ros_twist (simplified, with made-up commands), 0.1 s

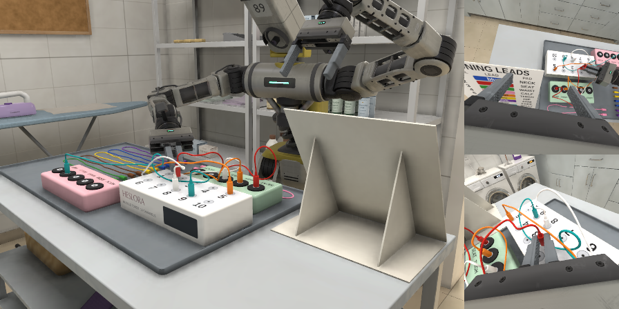R 616 0 113, 54 70 -46, 79 -61 0, 11. L 503 283 339, 60 -16 -79, -26 -97 0, 110. Base. Camera 1294 659 388, -78 -57 -26, -58 81 -2

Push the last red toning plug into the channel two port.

right_twist: {linear: {x: -0.055, y: -0.015, z: 0.005}, angular: {x: 0.00, y: 0.00, z: 0.00}}
right_gripper: {position: 0.000}
left_twist: {linear: {x: 0.000, y: 0.000, z: 0.000}, angular: {x: 0.00, y: 0.00, z: 0.00}}
left_gripper: {position: 0.110}
cmd_vel: {linear: {x: 0.000, y: 0.000}, angular: {z: 0.00}}
